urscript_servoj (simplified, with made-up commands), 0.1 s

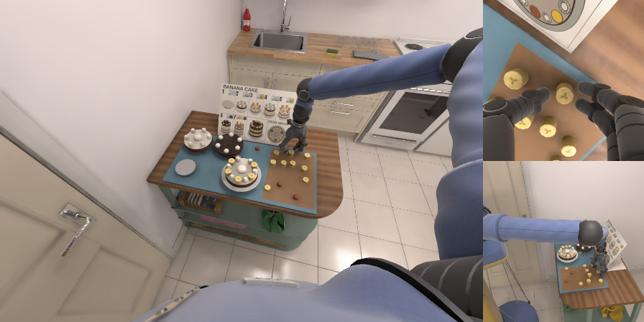R joints 96 44 -126 93 -59 2 -141, 778 -378 868, -1 -1 -100, 16 -99 1, 39, tips 0 -31 176, 15 31 178, -15 30 178. Torso joints 827. Base. Head -8 51. Camera 134 -18 1637, 62 -8 -78, -14 -99 0
servoj([1.6714, 0.7706, -2.1940, 1.6168, -1.0255, 0.0420, -2.4655])
rq_move(189)
set_thumb([0.000, -0.031, 0.176])
set_index([0.015, 0.031, 0.178])
set_middle([-0.015, 0.030, 0.178])
set_torso([0.827])
set_base([0.000, 0.000, 0.0000])
set_head([-0.1384, 0.8914])

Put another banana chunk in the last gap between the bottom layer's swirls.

servoj([1.6672, 0.7720, -2.1945, 1.6161, -1.0206, 0.0371, -2.4669])
rq_move(188)
set_thumb([0.000, -0.032, 0.176])
set_index([0.015, 0.031, 0.177])
set_middle([-0.015, 0.031, 0.178])
set_base([0.000, 0.000, 0.0001])
